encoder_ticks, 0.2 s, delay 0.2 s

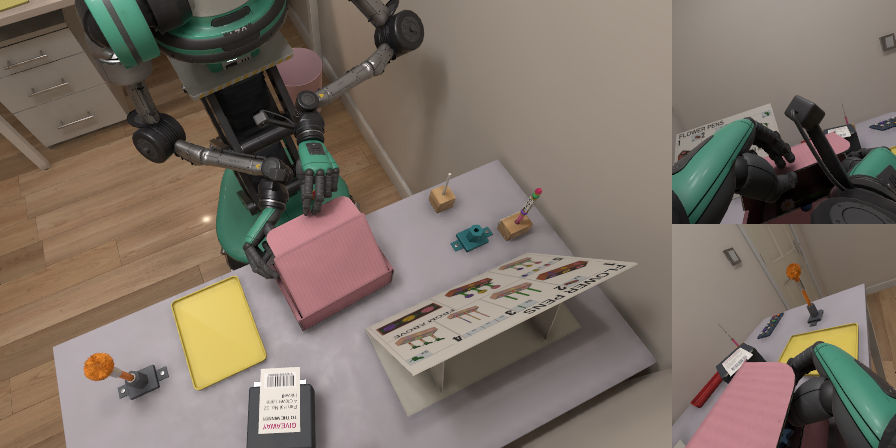R joints 13 10 -36 101 -58 -81 152, 547 -166 94, 92 0 -38, 0 -100 0, 1, tips 14 37 124, 24 54 125, 7 54 125, -10 43 56, -22 42 51. L joints 43 36 -73 122 -29 -57 96, 485 -48 166, 57 -45 -69, -77 2 -64, 10, tips 15 -35 125, 24 -59 125, 6 -60 125, -10 -40 66, -22 -39 59. Torso joints 253. Camera 924 -205 950, -42 21 -88, 51 86 -4
2193,2161,1641,3199,1385,1129,3778,1,14,37,124,24,54,125,7,54,125,-10,43,56,-22,42,51,2541,2455,1219,3432,1722,1404,3136,10,15,-35,125,24,-59,125,6,-60,125,-10,-40,66,-22,-39,59,253

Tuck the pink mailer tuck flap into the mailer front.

2162,2174,1637,3238,1376,1119,3775,13,14,32,124,23,61,125,7,61,125,-10,41,58,-21,42,51,2541,2455,1219,3430,1723,1404,3136,10,15,-35,125,24,-60,126,6,-59,125,-10,-40,66,-21,-39,60,253
